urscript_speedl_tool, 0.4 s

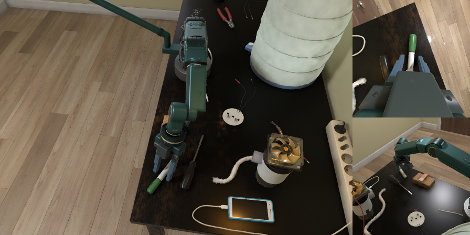R -45 745 328, -21 93 -29, -82 0 58, 38. Camera 1519, -1 81 58, 100 1 0

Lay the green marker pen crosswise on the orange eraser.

speedl(in_tool([-0.001, 0.000, 0.004, 0.00, 0.00, 0.00]), a=5)
rq_move(135)
